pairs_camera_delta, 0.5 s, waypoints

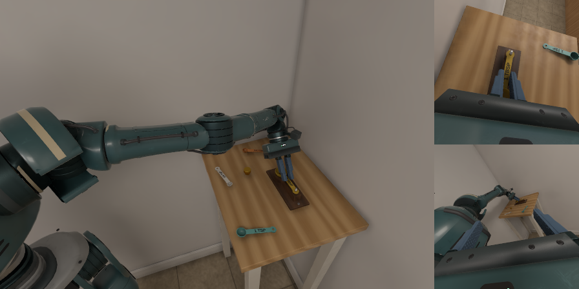R -323 275 130, 64 -45 63, 73 61 -31, 110. L 234 107 746, 23 97 0, -96 23 -16, 13. Base. Camera 631, -8 -76 -64

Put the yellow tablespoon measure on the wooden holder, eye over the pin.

L: position x=+0 y=+0 z=+0 rotation rx=+0.0 ry=+0.4 rz=+0.3 grip=+15 | base forward=+0 left=+0 turn_left=+0.0
